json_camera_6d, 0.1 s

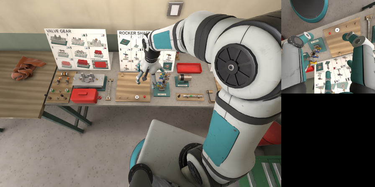R 49 -100 757, 0 44 90, -29 -86 42, 128, tips 0 -73 147, 68 -22 147, 42 58 147, -42 58 147, -69 -22 147. Base. Camera 1705, 0 -44 -90
{"arm": {"position": [0.049, -0.100, 0.757], "rotation": [-0.957, 0.260, -0.128, -0.290, -0.861, 0.418], "gripper": 0.128, "thumb": [0.000, -0.073, 0.147], "index": [0.068, -0.022, 0.147], "middle": [0.042, 0.058, 0.147], "ring": [-0.042, 0.058, 0.147], "little": [-0.069, -0.022, 0.147]}, "base": [0.000, 0.000, 0.000]}

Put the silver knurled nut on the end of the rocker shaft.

{"arm": {"position": [0.014, -0.070, 0.785], "rotation": [-0.931, 0.324, -0.168, -0.364, -0.839, 0.405], "gripper": 0.112, "thumb": [0.000, -0.068, 0.147], "index": [0.057, -0.018, 0.147], "middle": [0.035, 0.049, 0.147], "ring": [-0.035, 0.049, 0.147], "little": [-0.059, -0.019, 0.147]}, "base": [0.000, 0.000, 0.000]}
